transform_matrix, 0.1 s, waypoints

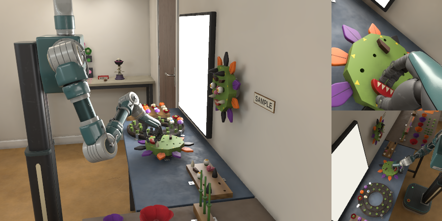R 393 53 85, -1 0 -100, 100 -4 -1, 20, tips 15 28 125, 24 63 126, 6 64 125, -11 43 56, -22 41 51. Base. Camera 198 -1295 626, 18 94 -28, 98 -19 -1
matrix: 0.043 0.999 -0.006 0.393 0.999 -0.043 0.002 0.053 0.002 -0.006 -1.000 0.085; gripper: 0.020; thumb: 0.015 0.028 0.125; index: 0.024 0.063 0.126; middle: 0.006 0.064 0.125; ring: -0.011 0.043 0.056; little: -0.022 0.041 0.051
base: 0.000 0.000 0.000

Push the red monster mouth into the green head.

matrix: 0.040 0.999 -0.006 0.393 0.999 -0.040 0.001 0.053 0.001 -0.006 -1.000 0.087; gripper: 0.035; thumb: 0.015 0.023 0.125; index: 0.024 0.074 0.125; middle: 0.006 0.070 0.125; ring: -0.010 0.041 0.060; little: -0.021 0.039 0.054
